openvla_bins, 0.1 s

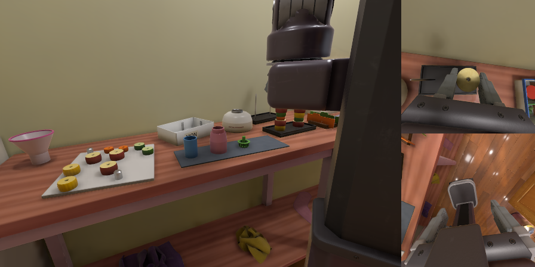R 625 -173 524, 5 95 31, 87 11 -48, 94. L 384 -242 1047, -14 63 76, 94 -16 30, 45. Base. Camera 1141, -5 -95 -31

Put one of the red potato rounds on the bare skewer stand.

128 128 128 128 128 128 255 129 138 131 128 128 128 94 128 128 128
